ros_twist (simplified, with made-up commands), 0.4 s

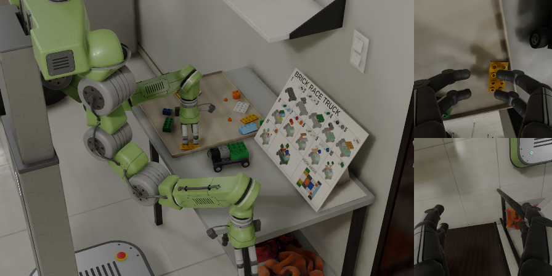R 311 -529 101, 0 0 -100, 14 99 0, 126, tips 18 -74 147, 18 74 147, -18 74 147, -18 -74 147. L 435 117 25, 0 0 -100, -32 -95 0, 37, tips 19 27 131, 18 -27 130, -18 -27 131, -18 27 130. Base. Camera -258 -1593 1439, 32 73 -61, 91 -41 0

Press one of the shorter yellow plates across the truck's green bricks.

right_twist: {linear: {x: 0.000, y: 0.000, z: 0.000}, angular: {x: 0.00, y: 0.00, z: 0.00}}
right_gripper: {position: 0.126}
right_thumb: {thumb_x: 0.000, thumb_y: 0.000, thumb_z: 0.000}
right_index: {index_x: 0.000, index_y: 0.000, index_z: 0.000}
right_middle: {middle_x: 0.000, middle_y: 0.000, middle_z: 0.000}
right_ring: {ring_x: 0.000, ring_y: 0.000, ring_z: 0.000}
left_twist: {linear: {x: 0.001, y: 0.001, z: -0.029}, angular: {x: 0.00, y: 0.00, z: 0.00}}
left_gripper: {position: 0.037}
left_thumb: {thumb_x: 0.000, thumb_y: 0.000, thumb_z: 0.000}
left_index: {index_x: 0.000, index_y: 0.000, index_z: 0.000}
left_middle: {middle_x: 0.000, middle_y: 0.000, middle_z: 0.000}
left_ring: {ring_x: 0.000, ring_y: 0.000, ring_z: 0.000}
cmd_vel: {linear: {x: 0.000, y: 0.000}, angular: {z: 0.000}}
